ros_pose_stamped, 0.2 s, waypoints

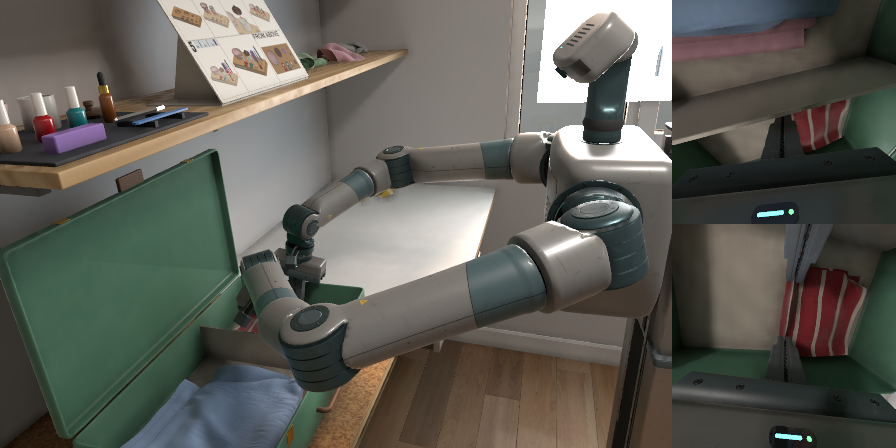R 705 -40 34, 17 0 -99, 99 -2 17, 2. L 707 75 36, 15 -38 -91, 99 -2 17, 3. Base. Camera 213 1000 738, 31 -87 -38, -95 -30 -7
right_pose: {position: {x: 0.7049, y: -0.0404, z: 0.0343}, orientation: {x: 0.710, y: 0.699, z: 0.059, w: 0.058}}
right_gripper: {position: 0.0018}
left_pose: {position: {x: 0.7070, y: 0.0745, z: 0.0358}, orientation: {x: 0.708, y: 0.674, z: -0.079, w: 0.193}}
left_gripper: {position: 0.0028}
base: {forward: 0.0000, left: 0.0000, turn_left: 0.000}

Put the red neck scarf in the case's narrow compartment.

right_pose: {position: {x: 0.7043, y: -0.0408, z: 0.0331}, orientation: {x: 0.711, y: 0.699, z: 0.055, w: 0.054}}
right_gripper: {position: 0.0000}
left_pose: {position: {x: 0.7063, y: 0.0750, z: 0.0323}, orientation: {x: 0.708, y: 0.676, z: -0.083, w: 0.189}}
left_gripper: {position: 0.0012}
base: {forward: 0.0000, left: -0.0001, turn_left: 0.001}
